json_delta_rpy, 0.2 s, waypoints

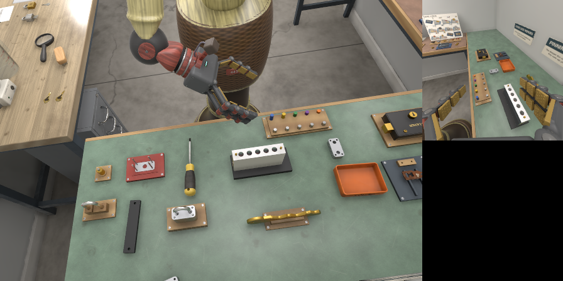R 498 -7 232, 24 80 -55, 96 -29 1, 126. Base. Camera 902 -129 753, -50 0 -87, 15 98 -9

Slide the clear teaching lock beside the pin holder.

{"arm": {"position": {"x": 39.5, "y": -9.0, "z": -25.0}, "rotation": {"roll": -2.9, "pitch": 0.6, "yaw": 6.5}, "grip": 0.65}, "base": {"forward": -0.1, "left": 0.1, "turn_left": 0.0}}
